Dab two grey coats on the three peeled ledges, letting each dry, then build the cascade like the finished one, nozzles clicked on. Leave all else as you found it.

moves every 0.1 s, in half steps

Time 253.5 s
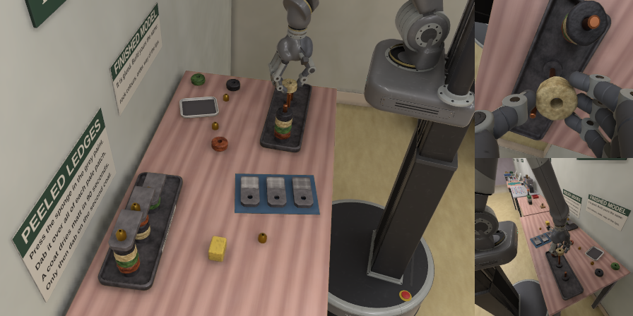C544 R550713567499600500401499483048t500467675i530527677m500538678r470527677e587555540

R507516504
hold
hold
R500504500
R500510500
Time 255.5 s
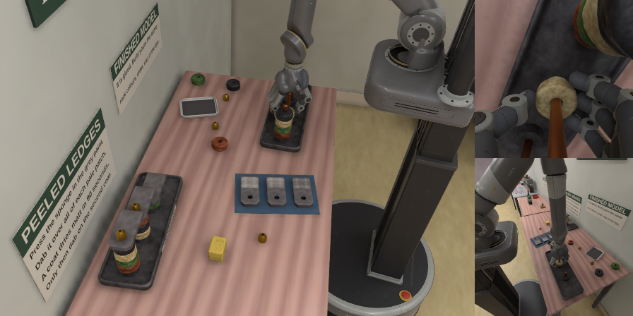C544 R550742567500600500401500483048t500466675i530527677m500537678r470527677e564575559

hold
Rt500507499m500489498
R500498500t500502500m500496500
Rt500499500i500501500m500501500r500501500
Rt500498500i500502500m500502500r500502500
R500498500t500497500i500504500m500503500r500504500
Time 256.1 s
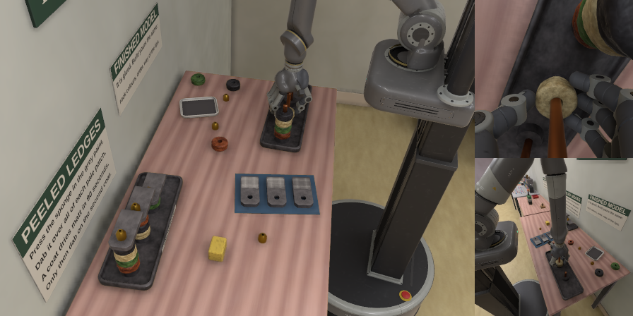C544 R550742567500600500401500483051t500465676i530528677m500539679r470528677e564575558

R500494500t500496500i500505500m500504500r500505500
R500484500t500490500i500514501m500509500r500514501
R500476500i500513501m500505499r500513501
R498474504t500493500m500501499r500510501
R489478513
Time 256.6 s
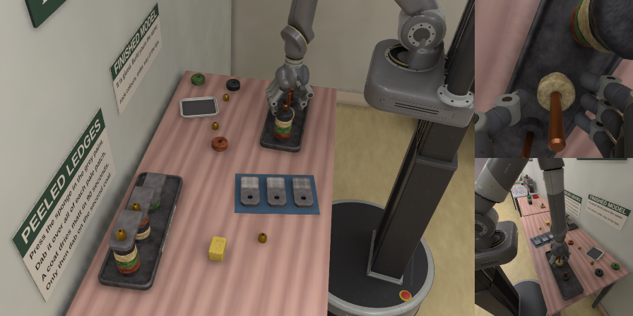C544 R550737567500600500401500483067t500455676i530542678m500546678r470542678e567571555

R467478535i500502500m500499500r500502500
R444476557e496500485
R434482570r500501500
R430492572
R430500572
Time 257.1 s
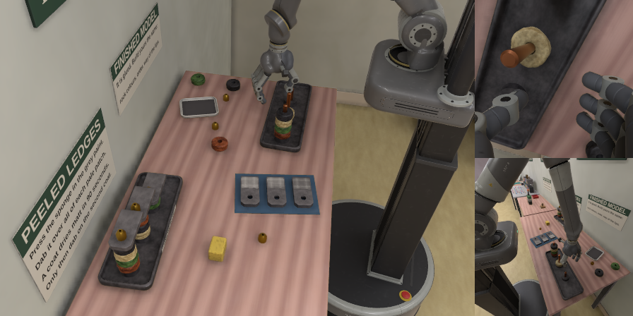C544 R536732582500600500401500483067t500454676i530544678m500545678r470544678e565573554

R430504572
R432506573
R432506573
R433506571
R434506570
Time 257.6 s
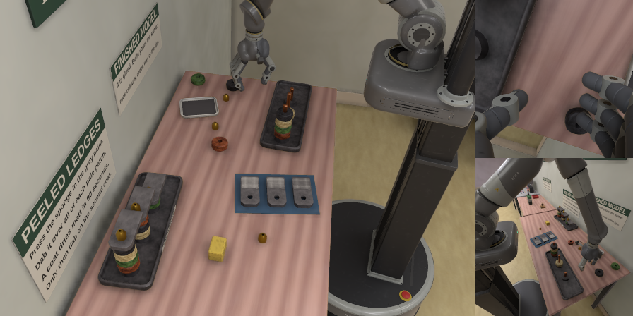C544 R517734602501600500401500483067t500454676i530544678m500545678r470544678e557584562

R435506568e472548524
R438506565
R450506551
R464504536
R481502520
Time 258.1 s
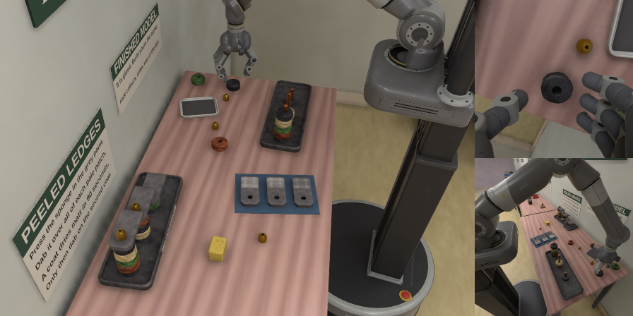C544 R503735618501600500402500483067t500454676i530544678m500545678r470544678e551596568

hold
hold
hold
R501520498
R500540500
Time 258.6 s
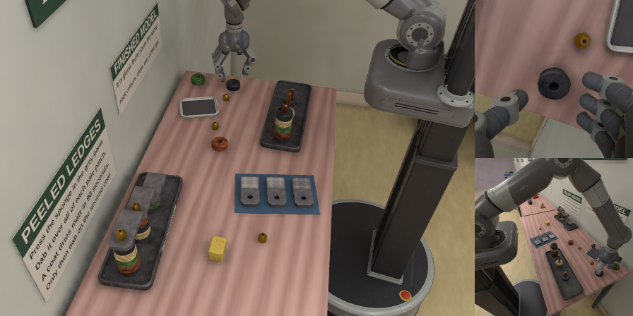C544 R502737619500600500401500483067t500454676i530544678m500545678r470544678e551597569

R500548500
R500542500
R501534498
R500522500
R500512500
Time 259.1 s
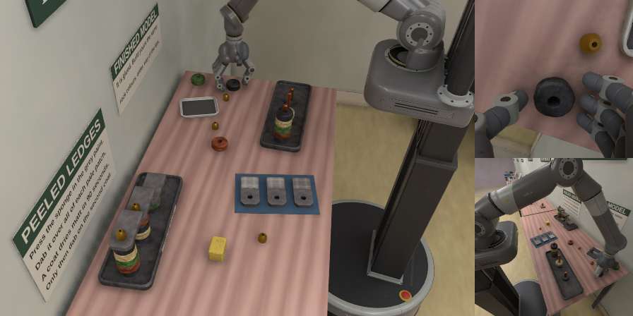C544 R502747619500600500401500483067t500454676i530544678m500545678r470544678e548604572

hold
hold
Rt500504500i500496500m500496500r500496500
Rt500512500i500488500m500488500r500488500
Rm500488500r500488500
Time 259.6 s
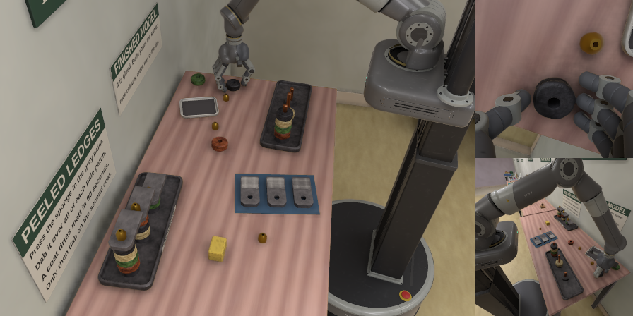C544 R502748619500600500401500483055t500460676i530537678m500538678r470537678e548605572

Rt500512500i500488500m500488500r500488500
Rt500501500i500501500m500499500r500501500
Rt500505499i500502500m500497499r500501500
Rt500509497i500500499m500494498r500500499
Rt500510497m500493498
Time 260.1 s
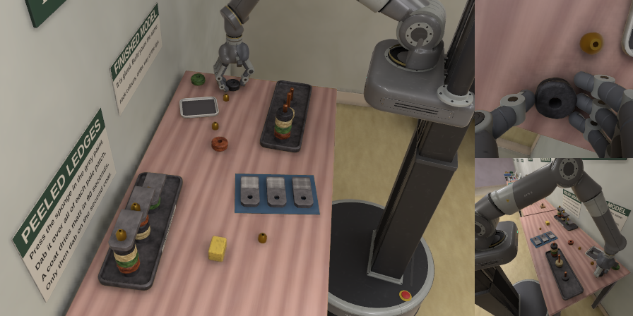C544 R502748619500600500401500483051t500464675i530533677m500538678r470532678e548604572

Rt500511497i500495499m500489498r500495499
R500498500
R500492500i500497500
R503472499i500498500m500487498r500498500
R508450493i500498500m500486498
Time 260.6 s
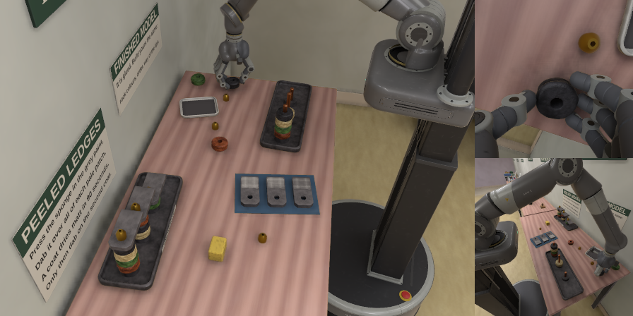C544 R502745619500600500402500483050t500466675i530528677m500539678r470528677e549602571

R523434476
R539428459e529426461
R552436446
R560446438
R565456434
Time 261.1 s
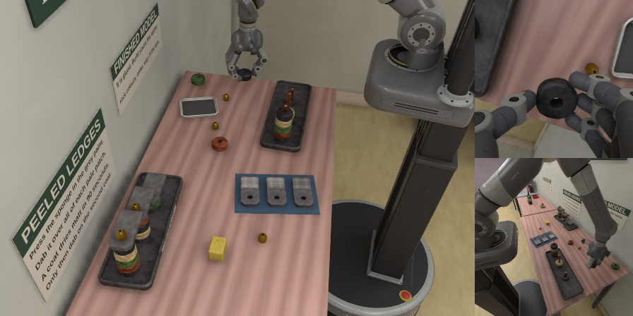C544 R515727605499600500402499483050t500466675i530527677m500539679r470527677e558583562

R565462432
R566466430
R567466429
R568466431
R568466431
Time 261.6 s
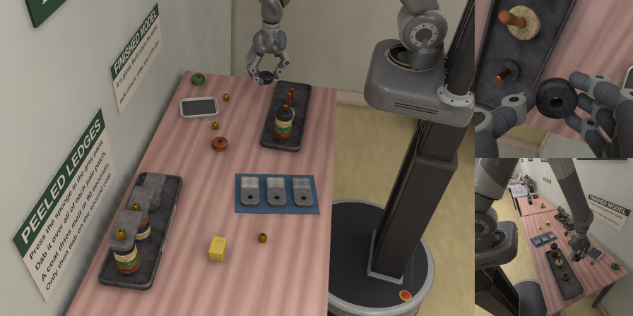C544 R533717586499600500401499483050t500466675i530527677m500539679r470527677e572566551

R566470430
R564472431
R561478437
R556488443e541476467
R538504461
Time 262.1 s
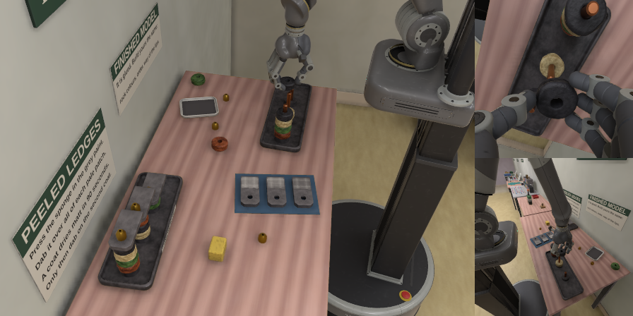C544 R549712568499600500402499483050t500466675i530527677m500539679r470527677e587556541

R519518480
R505516494
hold
R500498500
hold
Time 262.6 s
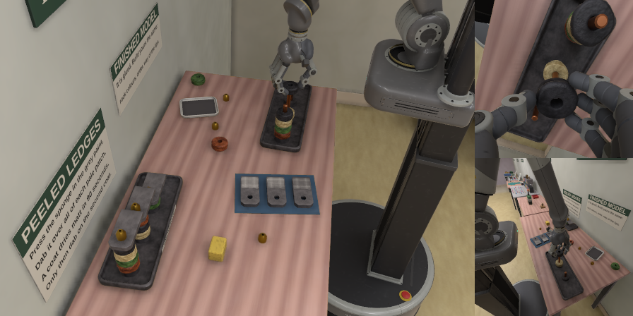C544 R551714567500600500401500483050t500466675i530527677m500539679r470527677e586556540

hold
R499504502t500509499m500485497r500499500
R500508500
R500512500
R500518500
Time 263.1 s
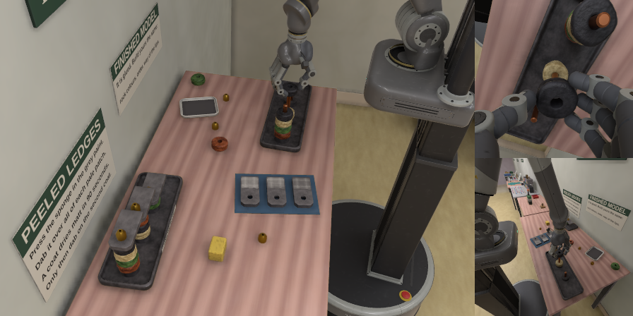C544 R550716567500600500402500483050t500466676i530527677m500539679r470527677e584557541

R502530501
R500542500500498500500t500510498i500499500m500484497r500499500
R500554500
R499558502
R500550500
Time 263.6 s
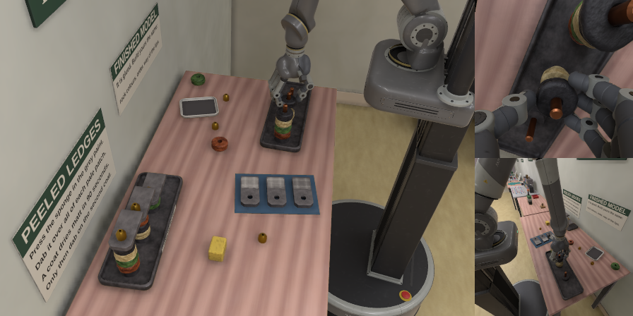C544 R550730567501600500402501482050t500466676i530526677m500539679r470526677e573565548

R500538500
R500528500
R500518500
R500508500
hold
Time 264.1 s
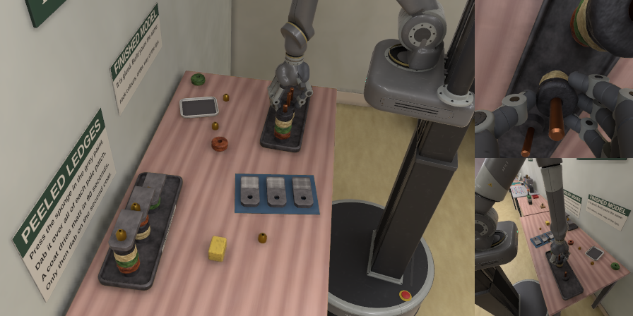C544 R550735567500600500402500482050t500466676i530526677m500539679r470526677e568570553

hold
Rt500505499m500492499
R500500500t500499500m500499500
Rt500498500i500502500m500501500r500502500
R502500501t500497500i500503500m500503500r500503500
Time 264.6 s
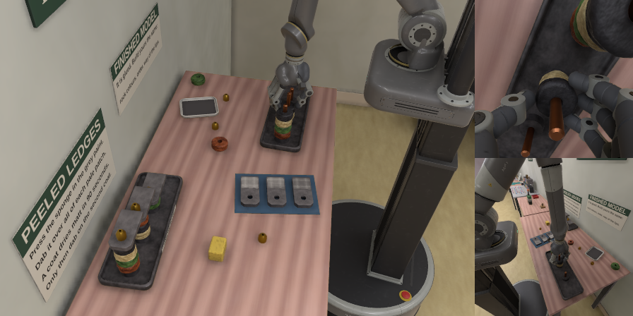C544 R550735567500600500402500482053t500463676i530527677m500540679r470527677e568570553

R502498501t500497500i500505500m500504500r500505500
R500492500t500493500i500511501m500508500r500512501
R498472499t500491500i500514501m500508500r500515501
R496450498i500512501m500503499
R488426492m500498499r500507500
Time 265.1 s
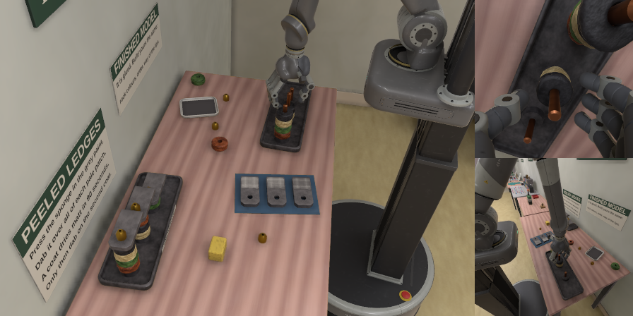C544 R550727567500600500402500482069t500455676i530542678m500547678r470542678e573565549

R477414484
R454426470i500502500r500502500
R431450459501498498500
R417484452
R412510447500496500500
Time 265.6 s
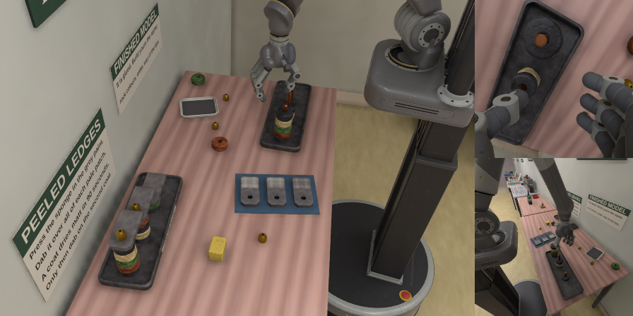C544 R533714557500600500402500481068t500454676i530544678m500545678r470544678e580559534

R414526448500496500500e445540463
R416532449500496500500e443546462
R416536449499496502500e445548468
R416536449499496502500
R420536451499496502500
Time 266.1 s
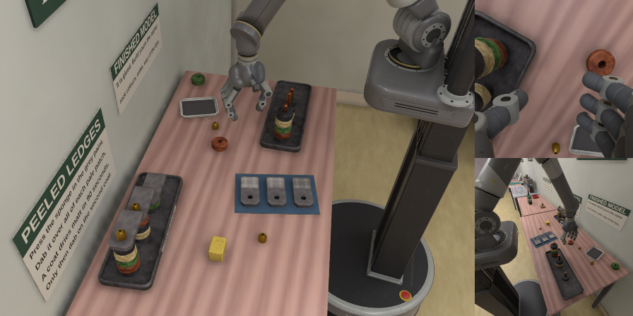C544 R510723543501600500403501477068t500454676i530544678m500545678r470544678e565572524

R420538451499496502500
R424540455499496502500
R431540459
R448538470499498502500
R470532480
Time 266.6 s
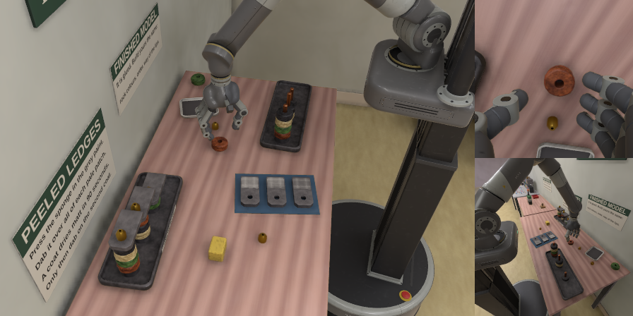C544 R492734532501600500403501474068t500454676i530544678m500545678r470544678e552587518

R486518493
hold
R502498501499498502500
hold
R500500500
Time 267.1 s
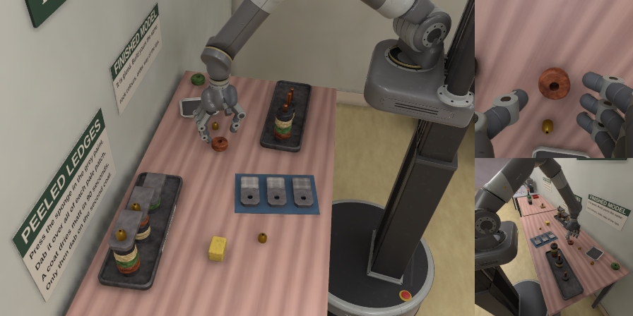C544 R491735532500600500404500473068t500454676i530544678m500545678r470544678e551589518

R500504500
R500520500
R502538501
R501546503
R499544502
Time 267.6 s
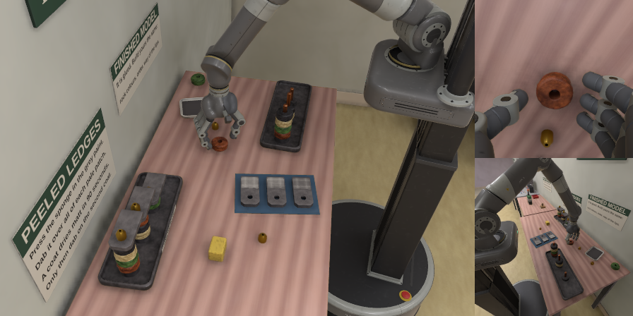C544 R491744532501600500404501473068t500454676i530544678m500545678r470544678e548594518

R500534500
R500522500
R500510500
hold
hold
Rt500504500i500496500m500496500r500496500
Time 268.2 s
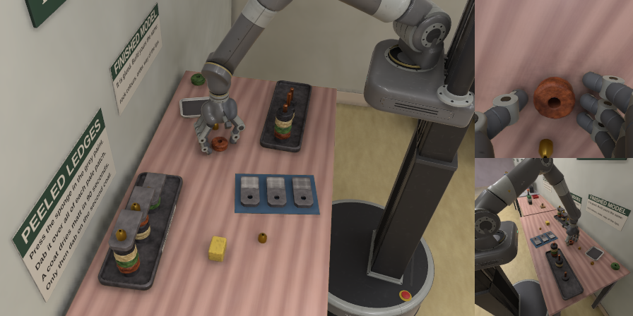C544 R491748532500600500404500473068t500454676i530544678m500545678r470544678e546597519

Rt500512500i500488500m500488500r500488500
Rt500512500i500488500m500488500r500488500
Rt500512500i500488500m500488500r500488500
Rt500502499i500501500m500500499r500501500
Rt500504498i500501499m500498499r500501499
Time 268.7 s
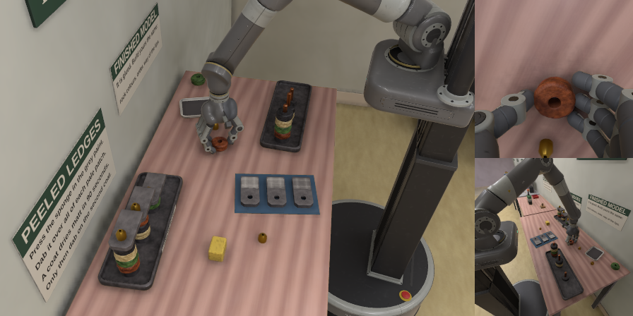C544 R491748532500600500404500473049t500464677i530531678m500536679r470531678e546597519

Rt500508497i500500499m500495498r500500499
Rt500510497i500497499m500493499r500497499
Rt500510498i500495500m500491499r500495500
R500498500m500490499
R500492500i500497500m500488498r500497500
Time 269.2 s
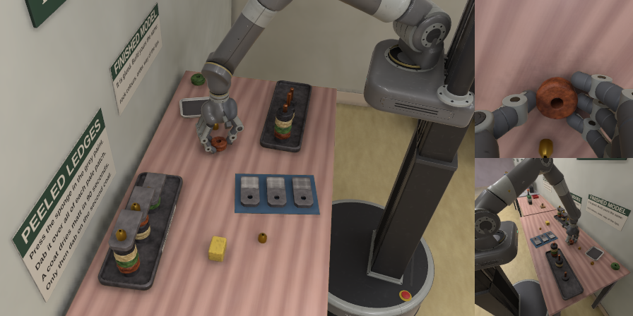C544 R491748532500600500404500473048t500467675i530529677m500538679r470529677e546597519

R504474502t500509498i500497499m500486497r500497499
R508452506
R526434515m500485497
R546428528e546432507
R562434538
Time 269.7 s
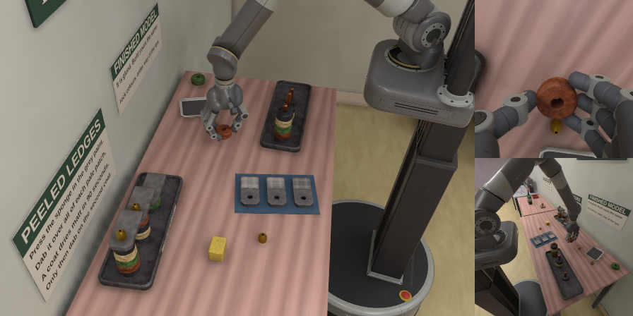C544 R496734535500600500404500473047t500468675i530527676m500538679r470526676e553585520

R571446542
R577456548
R579460548
R580464549
R580466549
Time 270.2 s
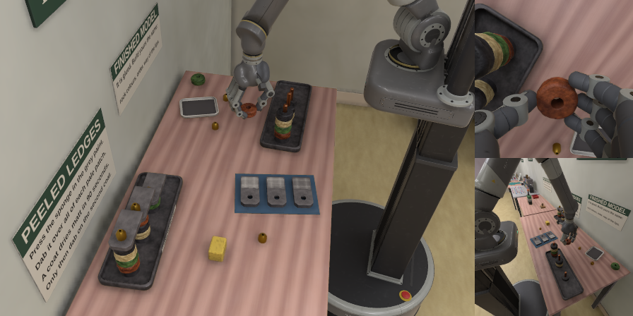C544 R518722547500600500404499473047t500468675i530527676m500538679r470526676e567569528

R580466549
R580466549
R580468549
R579472548
R573480546
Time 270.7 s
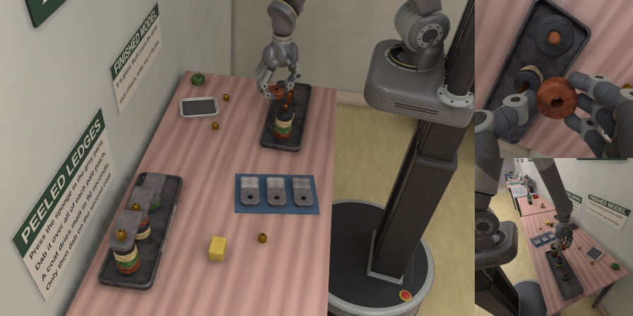C544 R540713560500600500404499473047t500468675i530527676m500538679r470526676e583558537

R564488541
R545504527
R522516513
R506514505
hold
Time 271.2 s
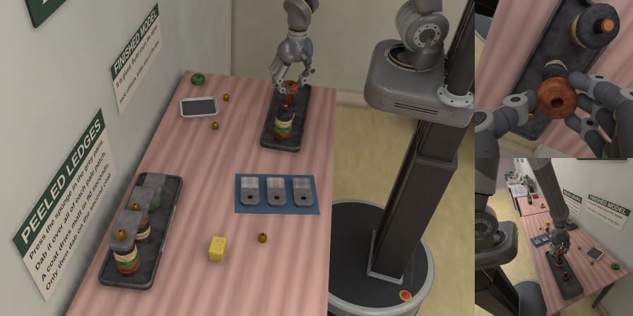C544 R550714567500600500404500473047t500468675i530527676m500538679r470526676e586556542

hold
hold
R500504500
R502510501
R502512501
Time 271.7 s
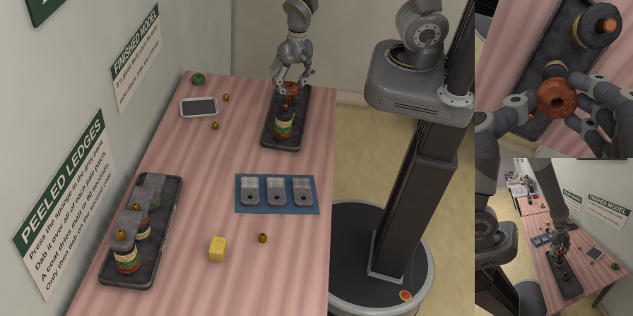C544 R551715567500600500404500473047t500468675i530527676m500538679r470526676e585557542

R500516500
R500530500502502501500t500508499
R500542500
R500544500
R500540500
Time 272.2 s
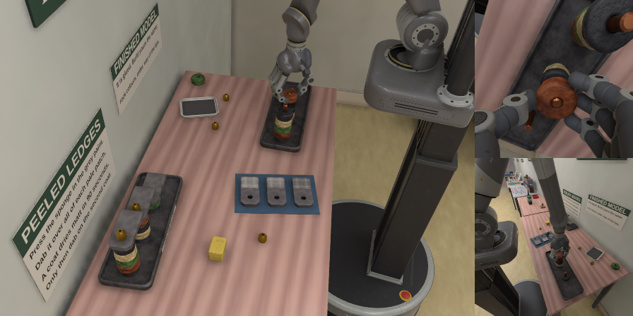C544 R551724567500600501403501474048t500467676i530527676m500538679r470526676e577562546

R500530500
R500518500
R501508498
hold
R502500501
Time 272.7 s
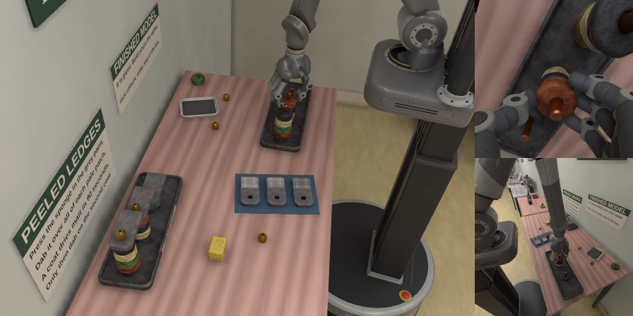C544 R551729567500600501403500474048t500467676i530527676m500538678r470526676e573565549

hold
Rt500507498m500488497
Rt500502499m500496499
Rt500499500i500501500m500501500r500501500
R500498500t500498500i500502500m500502500r500502500
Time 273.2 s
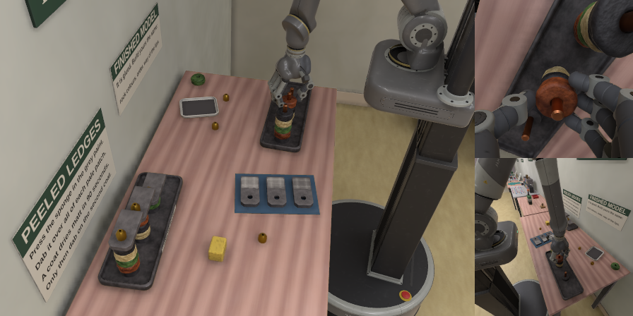C544 R551729567500600501403500474050t500466676i530527676m500539678r470527676e573565549

Rt500497500i500504500m500503500r500504500
R500498500t500496500i500505500m500504500r500505500
R500494500t500488500i500514501m500510500r500514501
R500484500t500490500i500513501m500507500r500513501e511490487
R500476500i500510501m500502500r500511501e518484482
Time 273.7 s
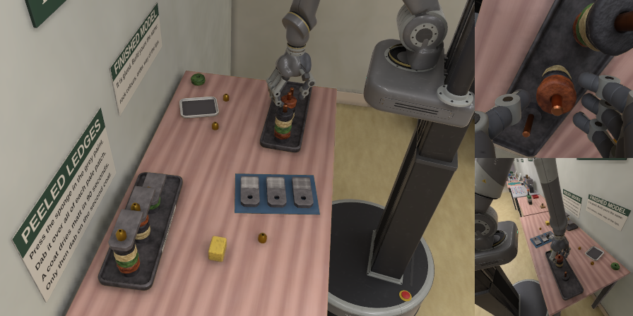C544 R551726567500600501403500474069t500456676i530541677m500548678r470541677e575564548

R494476504i500505501m500497500e517486484
R483478512e511492487
R459480529498496499500e496500494
R434482547498494499500t500499500i500501500
R420492556500490500500
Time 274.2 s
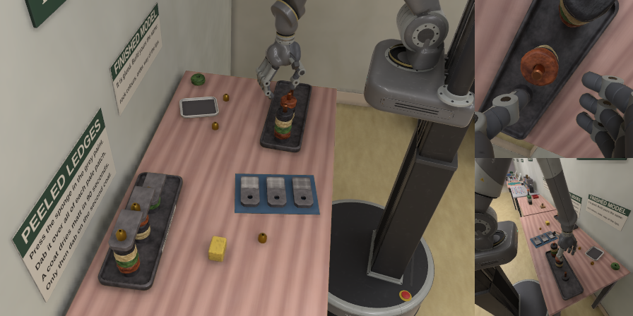C544 R540720575500600500404500471068t500454676i530544678m500545678r470544678e576563546

R417502559500488500500
R417508559500486500500
R418512557500486500500
R419512558501486503500
R419512560501486503500
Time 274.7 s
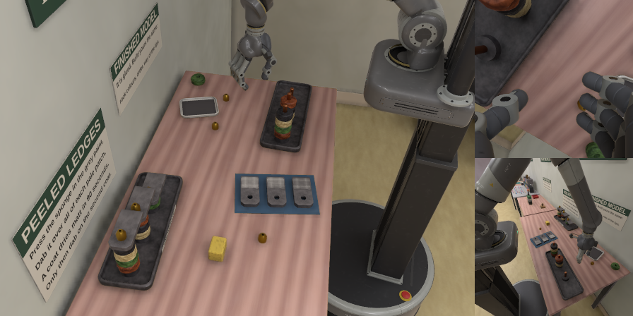C544 R517723591500600500409500458068t500454676i530544678m500545678r470544678e564573554

R418512557501486503500e458550526
R418514557502486501500
R418514557502486501500
R417512559499486502500
R419512560499486502500
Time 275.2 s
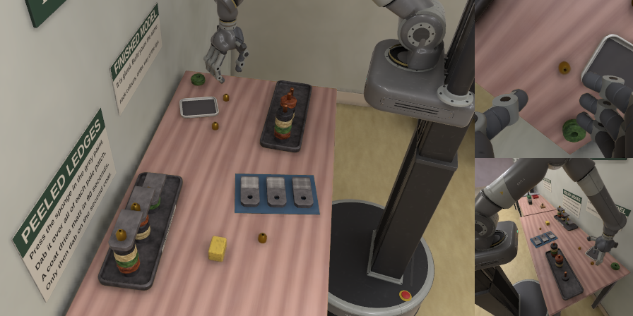C544 R495727608501600499416501446068t500454676i530544678m500545678r470544678e553589562

R419512558501486503500
R419514555501486503500
R421516554501488503500
R427518553501490503500
R434520547501492503500
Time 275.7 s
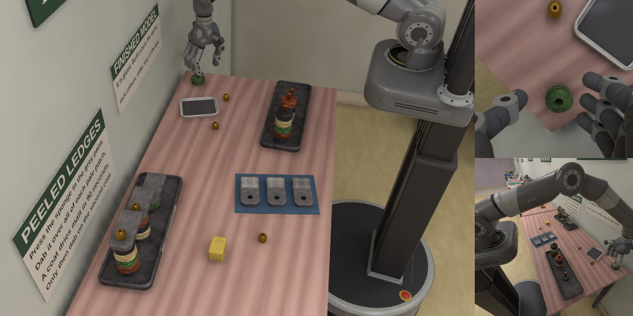C544 R474731623501600499423500437068t500454676i530544678m500545678r470544678e546612573

R447522538
R462524526501498503500
R479516514
R493506505
hold
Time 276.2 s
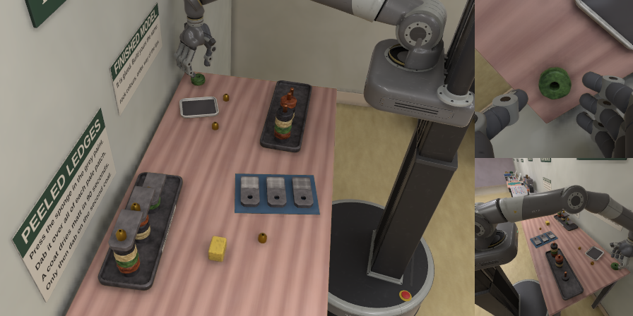C544 R467735628500600500423500436068t500454676i530544678m500545678r470544678e543628578

hold
R501520498
R501540498
R500548500
R500544500
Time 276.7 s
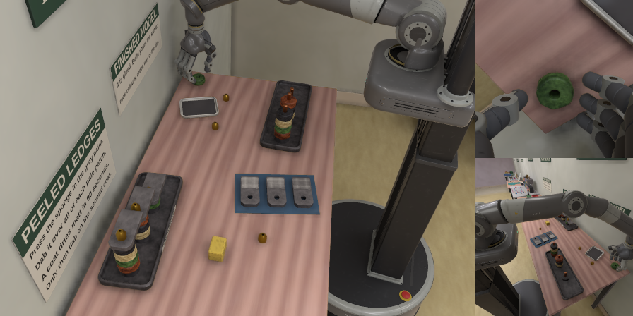C544 R467743628500600500423500436068t500454676i530544678m500545678r470544678e543633579

R500534500
R500522500
R500512500
hold
hold
hold
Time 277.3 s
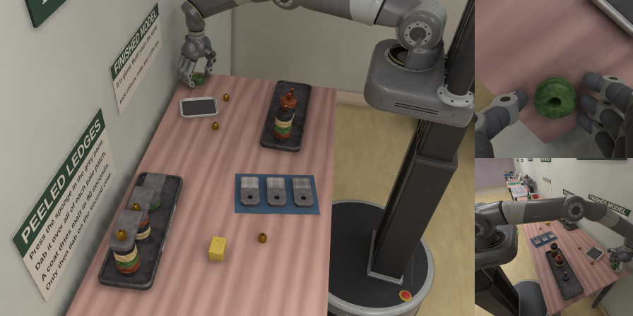C544 R467748628500600500423500436068t500454676i530544678m500545678r470544678e543637579

Rt500508500i500492500m500491500r500492501
Rt500512500i500488500m500488500r500488501
Rt500512500i500488500m500487499r500488500
Ri500494500m500498500r500494500
Rt500503499i500500499m500498499r500500499
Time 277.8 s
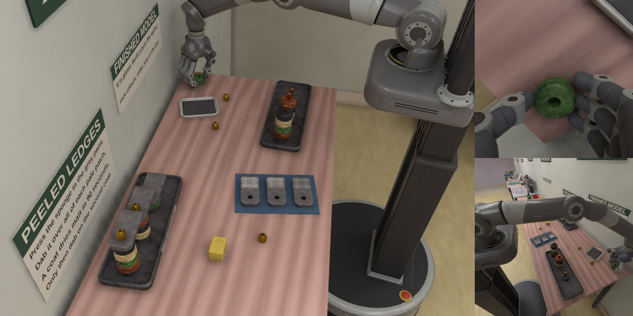C544 R467748628500600500423500436050t500463676i530532678m500537679r470532678e543637579

Rt500506498i500499499m500494498r500499499
Rt500509497i500497499m500491498r500497499
hold
R500498500t500510498i500496499m500489498r500496499
R500496500m500488498r500496499
